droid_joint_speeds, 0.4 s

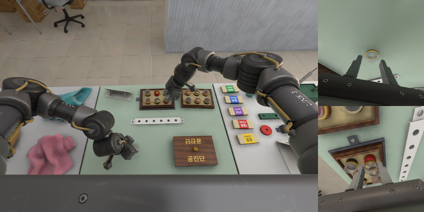R joints 73 10 -100 58 -55 6 47, 592 -48 57, -1 34 -94, -100 -3 -1, 34. L joints 64 27 -117 127 -50 -56 127, 320 123 35, 24 -24 -94, 71 71 0, 46. Torso joints 840. Base. Head 0 58. Camera 119 -1 722, 53 0 -85, 0 -100 0

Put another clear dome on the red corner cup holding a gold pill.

[-0.05, -0.04, -0.03, -0.11, 0.05, 0.02, -0.06, 0.71, -0.10, 0.05, 0.02, -0.10, 0.17, 0.00, -0.25, 0.58, 0.000, 0.000, 0.000, 0.000, 0.00, 0.00]
